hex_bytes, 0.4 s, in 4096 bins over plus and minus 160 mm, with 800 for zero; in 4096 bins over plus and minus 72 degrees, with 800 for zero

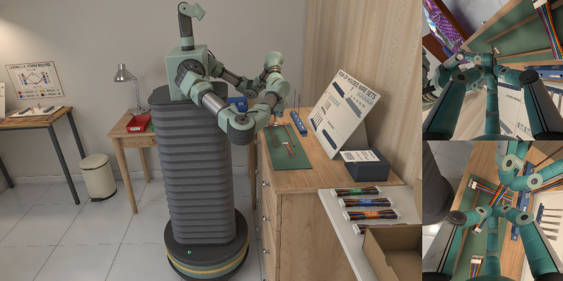R 266 518 1287, 12 71 70, 99 0 -17, 1, tips 0 -10 147, 7 4 147, -7 5 147. L 269 485 1338, -12 71 -70, 11 71 70, 0, tips 0 9 146, 5 -3 146, -7 -5 146. Base. Camera 1588, -4 45 89, 100 9 0

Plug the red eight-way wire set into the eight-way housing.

800800800800800800CA680073B8088B986B81173C875812800800800800800800FFF800800800800800800800800800800800800
